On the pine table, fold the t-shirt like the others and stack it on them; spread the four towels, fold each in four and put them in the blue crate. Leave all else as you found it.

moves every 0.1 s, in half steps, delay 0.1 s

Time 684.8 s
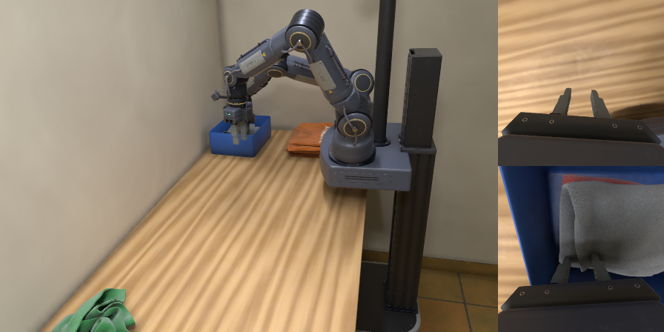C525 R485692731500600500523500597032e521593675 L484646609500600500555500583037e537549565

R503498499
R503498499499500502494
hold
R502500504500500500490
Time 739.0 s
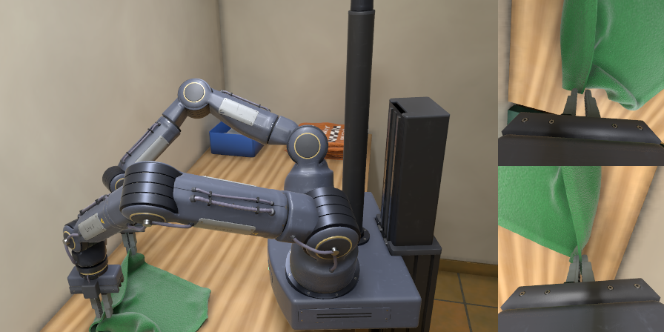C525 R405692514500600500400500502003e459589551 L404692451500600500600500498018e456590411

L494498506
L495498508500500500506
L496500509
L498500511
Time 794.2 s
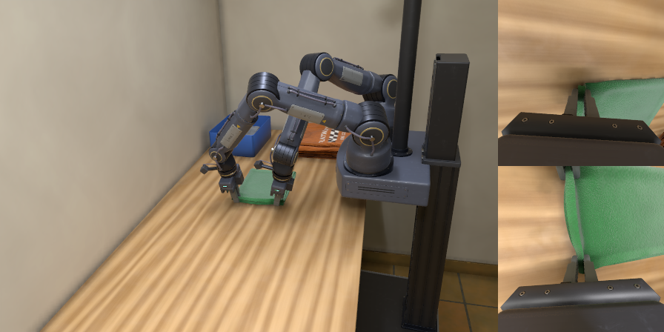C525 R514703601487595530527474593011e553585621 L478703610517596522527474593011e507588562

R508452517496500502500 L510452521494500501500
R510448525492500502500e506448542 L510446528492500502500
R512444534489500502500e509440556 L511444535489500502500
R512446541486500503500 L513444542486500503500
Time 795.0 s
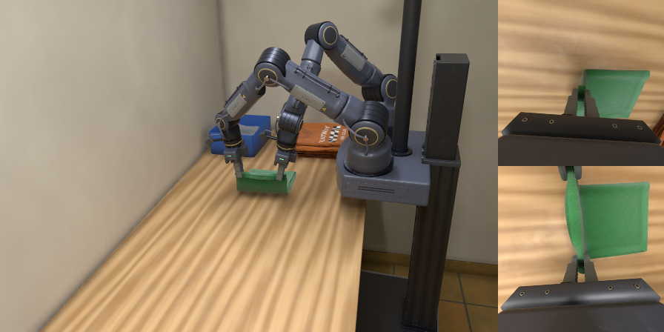C525 R519684616482597515527491596011e560563641 L483684625513599506528490596012e515574578

R518470557482500505500 L518468557481500507500
R519476560481500504500 L520476561480500506500
R520484561481502504500 L519484560482500505500
R518496561482502505500 L519498560482500505500
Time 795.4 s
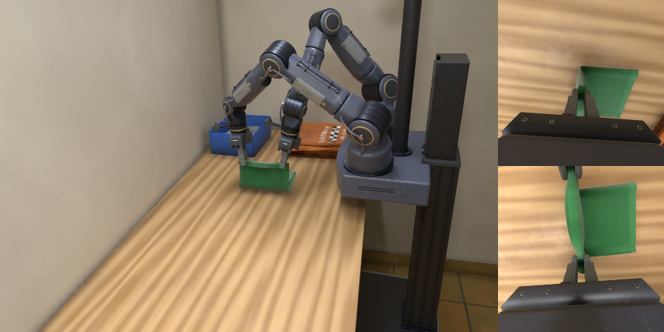C525 R522679628479598502528504596011e565555655 L486679637509599493528504596012e520573592

R519508560481500507500 L519508560481500507500
R518520557482500505500 L520520558481502507500
R518526557482500505500 L519526555482502505500
R518532554482500505500 L518532554482500505500
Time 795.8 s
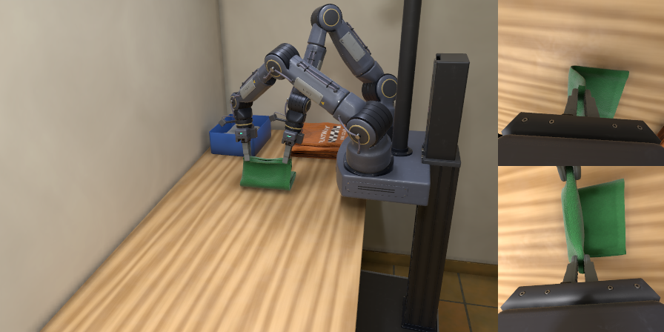C525 R525682640475596489528518594011e566554665 L490682649505598480528518594012e524579608

R517536551482500505500 L517538551482500505500
R516542546485500505500 L515542547485500505500
R513546542486500503500e463536514 L513544542488500504500
R512544536488500504500e461540513 L513542535488500504500
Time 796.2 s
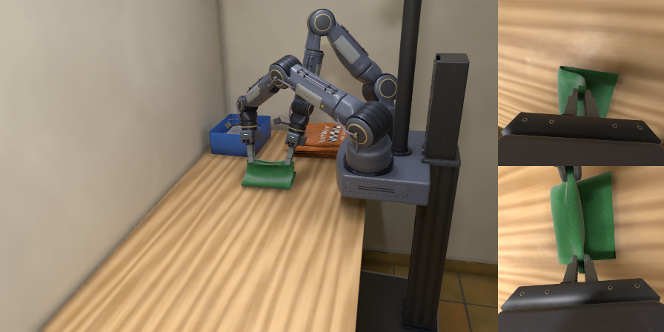C525 R529691650472594478527529592011e560559669 L493691660502595469527529592012e527593622

R510538528491500503500e466538516 L510538528491500503500
R509530520493500503500e473532516 L509530520493500503500
R506520513496500502500e481524511 L505520510
R503510507e488514507 L504510505499500502500
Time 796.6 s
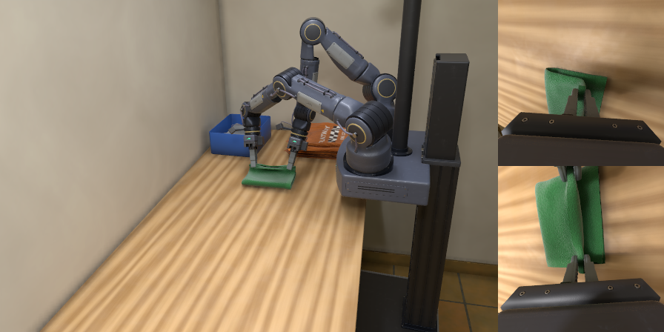C525 R530697655470592473526535590011e555565672 L494697664500593464526535590012e530602628

Re495506504
R501500498 L501498498500500500500
L501498498
hold
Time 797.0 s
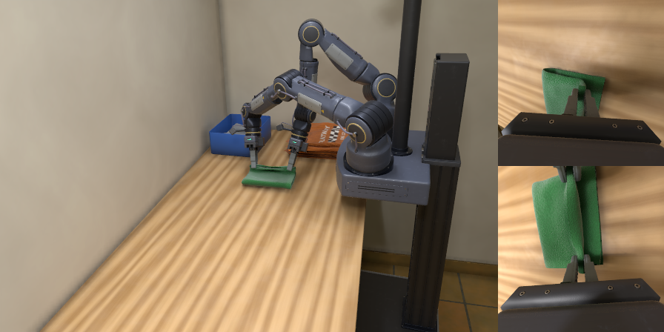C525 R530698655470592473526535590011e554566672 L494698665500593463526535590012e530603628

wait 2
R502498497
R500500496 L499500497
hold
R502500497
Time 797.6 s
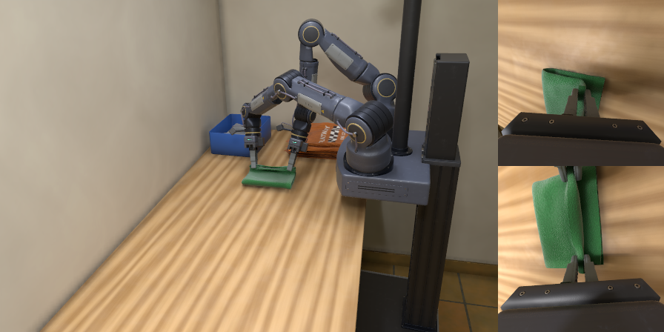C525 R530698655470592473526535590011e554566671 L494698665500593463526535590012e530603628

L502498497
hold
hold
hold
R502502501497500501500 L503502502497500501500
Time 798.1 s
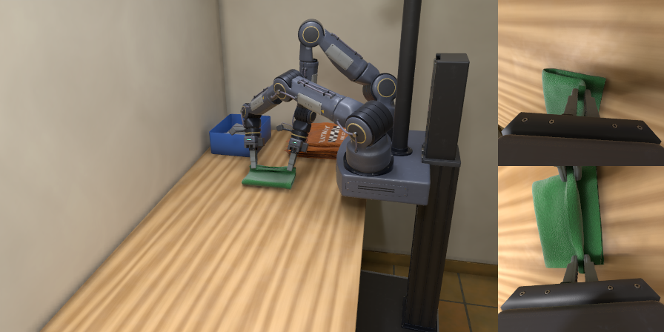C525 R530698655470592473526535590011e554566671 L494698664500593463526535590012e530603628

R503506507 L503506507
R506510513494500501500 L504512512494500501500
R506512516492498502500 L505512515493500503500
R506510513493500503500 L509512513493500503500
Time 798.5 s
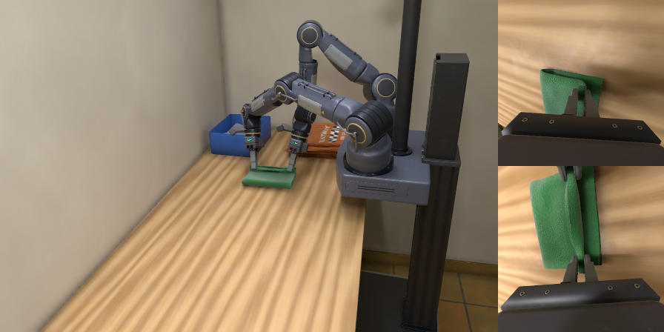C525 R531700657470591470526538589011e553569677 L495700666500592461526538589012e532610631

R505508508496500502500 L506506509
L503502502
L501500498500500500500
hold
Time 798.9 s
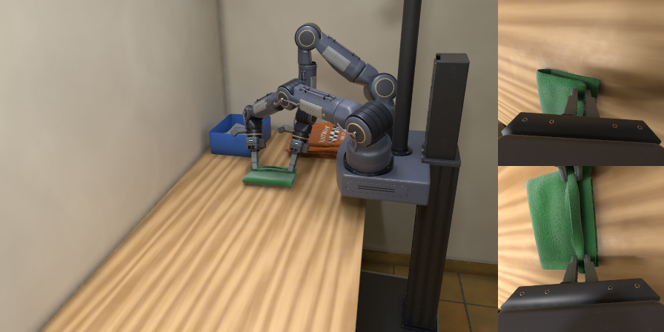C525 R531701658469589468525541588011e552570679 L495701668499591459525540588012e533613632

hold
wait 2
R503498499500500500507 L501498498500500500506
R502498501 L503498499
R503498502500500500510e502500501 L503498502500500500510
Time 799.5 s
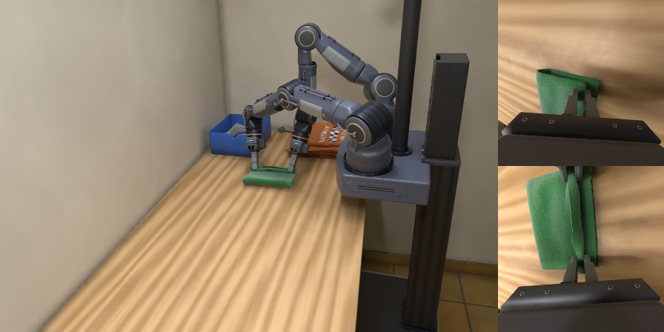C525 R531701659469589468525541588011e552570679 L495701668499591458525541588012e533613632

R502498504500500500504e502500501 L503498502500500500504
R502496504 L502496504
R502496504 L504494505
R504494505500500500511 L505494508500500500506
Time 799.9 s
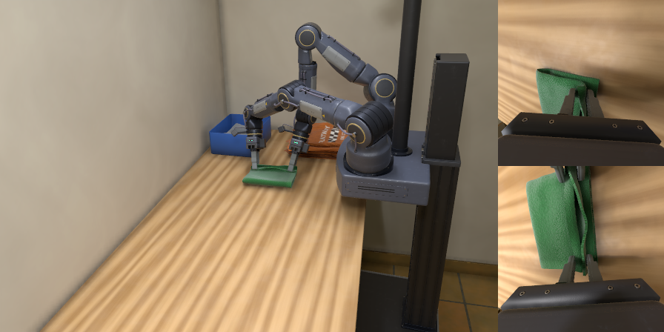C525 R531701660469589468525541588015e553570679 L496701669499591458525541588020e534614633

R505492508 L505492508
R505490510 L505488508
R505484510 L505482508
R503476507 L503476507
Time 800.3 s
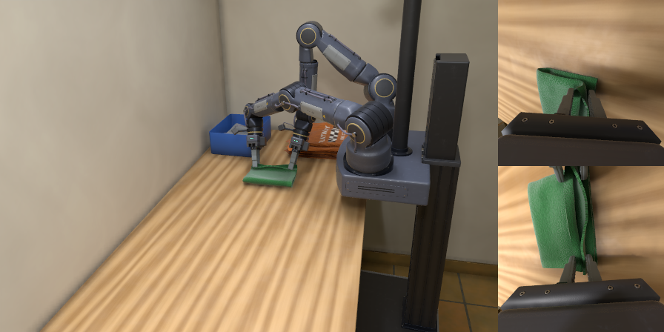C525 R532699662469589467526541588028e555568682 L496699671499591458525541588028e535615634

R502470504 L503470502
R503470499 L503468499
R502470497 L502468497
R500472496 L500472496
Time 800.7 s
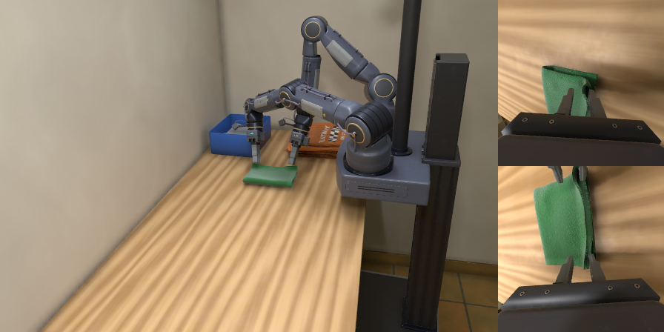C525 R532693663469589467525541588028e561563686 L497694672499591458525541588028e535611634

R500474496 L500472496
R500478496 L502478494
R500482496 L502482494
R500488496 L500486496
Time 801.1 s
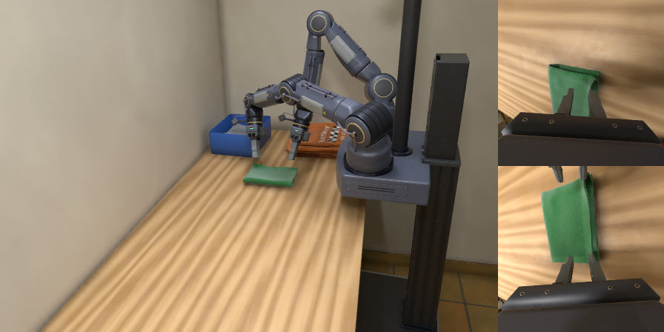C525 R532688662469589468525541588028e566559687 L497688672499591458525541588028e535607633

R500494496
hold
hold
R502498497
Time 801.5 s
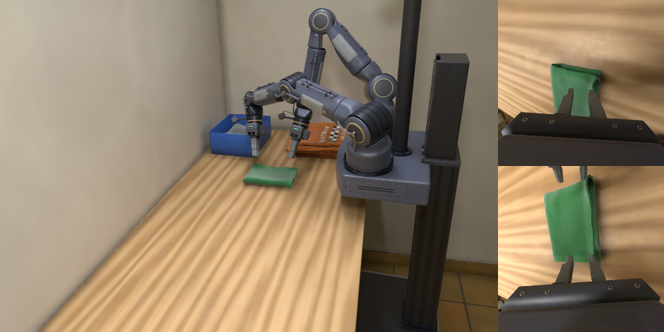C525 R532687662469589467526541588028e567559687 L496688672499591458525541588028e535607633

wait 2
L500498496
R502500497
hold
L502498497
hold
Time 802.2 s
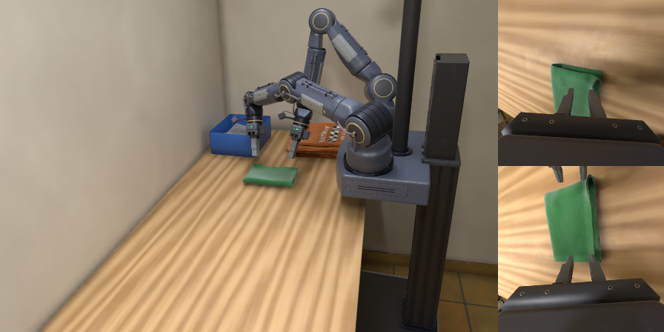C525 R532687662469589467526541588028e567558687 L496688671499591458525541588028e535606633

hold
R502494497504496500500e502494489 L498492489507502500500
R504488498508490498503e507488485 L494486480516502501503
R504482498514486497500 L491478466524500499500
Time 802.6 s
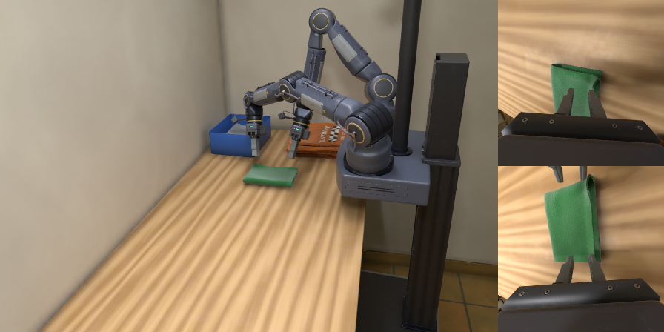C525 R532687662470590468524539589028e567557686 L496687670499592461526538589028e533600630

R502480501517482496504 L491472459530500498505e465406428
R502480501519480496500 L488466452534502498500e465404411
R502482501522478495506 L489464447536502499500
R502486501522476495500 L489464443536502499500
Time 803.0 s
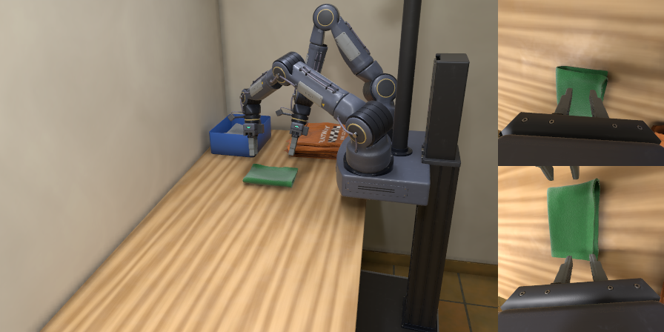C525 R533683662476594476513528595034e569552672 L493681662499598481527518595033e527580613

R502490501522474495500 L488462440533504497500
R497494501518470495500 L487462432520506499500
R491498499513466494503 L487462425507508500503
R487500499512464493500 L485462416500508500500
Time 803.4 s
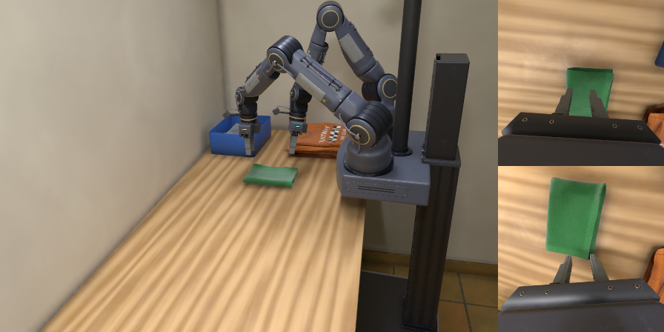C525 R532681663483597485494514599037e568552657 L491674649500600500530500595033e525567594

R481500497512464493500 L485460412498508499500
R473498494513464494500e485518457 L486460410498508499500
R468498494513464494504 L488460411500510500500
R465500492512464493500 L490462415500510500500
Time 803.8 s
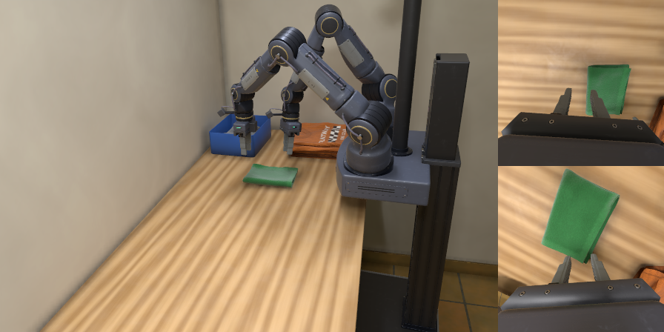C525 R527681662491599490469507595041e566555648 L487666631500600500536500593036e527560579

R463500495512464493500 L493464419500508500500
R460500496512464493500e481530459 L496466429498508499500
R460498496510464495503e481534455 L500468438498510499503
R460500496504464493500e477536462 L504470450500510500500
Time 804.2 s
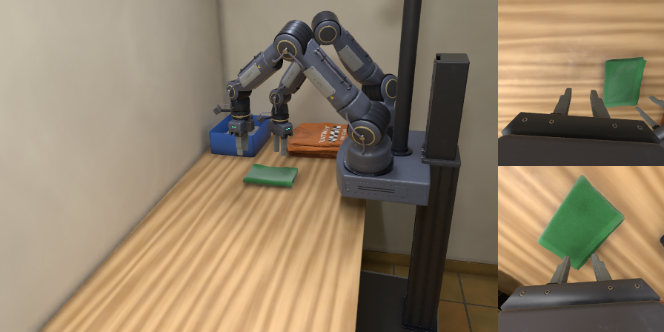C525 R519681661499600497446502584044e562561639 L485659615500600500542500591036e531555568

R463502495500464493500e471538479 L509472460500510500500
R460510496497464491500e465540499 L513474465498512499500
R457514496493464488500e459546505 L516474468497514501500
R452520497491464487500e454558501 L521476468499514502500
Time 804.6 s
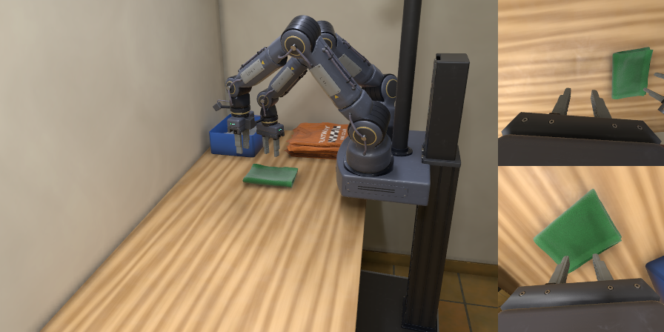C525 R510683660505600497426506567044e555569637 L487653607500600500549500587039e535551561

R450524496490464489500e453564506 L524476470500514500500
R447530497490464489500 L527478472500514500500
R447532497492466490500 L528480475500512500500
R451530499494468491500e458572518 L529482481500512500500
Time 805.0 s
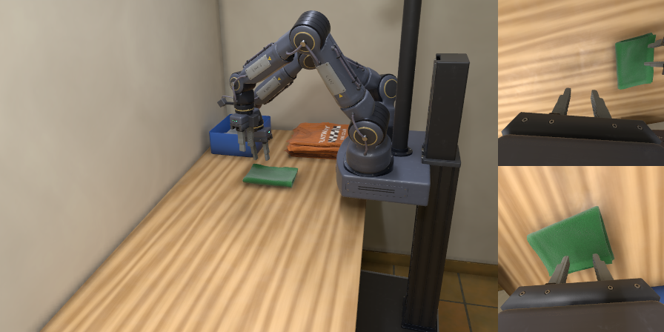C525 R499688659516599494413517546044e546583639 L491649601500600500558500582039e542548555

R458526499494474491500e467570510 L526486486498510499500
R467520500494480494500e474562507 L522490492498508499500
R477514499496486495500e484546506 L517494496
R490506501498492499500 L510494499500502500500
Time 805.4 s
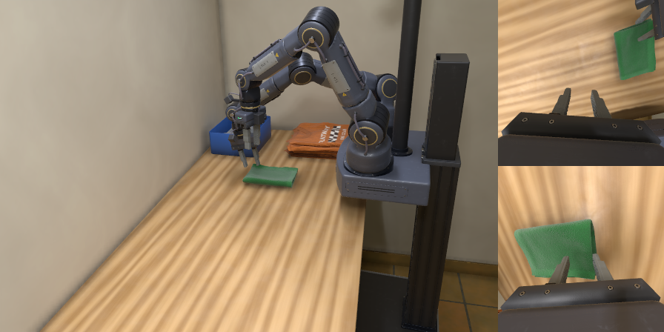C525 R491693659523597493407524529044e540595641 L496647598500600500563500578039e545546553

hold
R502500501
hold
L502500501
hold
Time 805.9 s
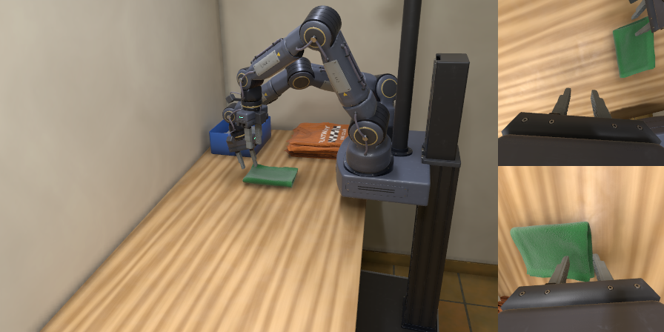C525 R490694659523597493407524527044e540596641 L496646598500600500563500577039e546546553

R502498504 L503500502
L502500504
R502498504
hold
hold
